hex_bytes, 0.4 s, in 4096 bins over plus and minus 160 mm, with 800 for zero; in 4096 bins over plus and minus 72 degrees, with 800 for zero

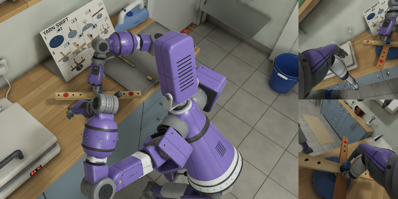R -143 1330 1049, 0 100 0, -20 0 -98, 23, tips 15 20 124, 15 74 125, 6 44 74, -10 40 66. L -155 1129 741, 0 100 0, 87 0 -50, 96, tips 15 12 123, 21 -106 124, 4 -106 125, -13 -107 122. Base. Camera 1465, 6 80 60, 100 -8 0

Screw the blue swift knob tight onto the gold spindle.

8008007F97FC7FB596C26800800800800800800800800800800800800800800800800800800000800800800800800800800800800800800800800800800
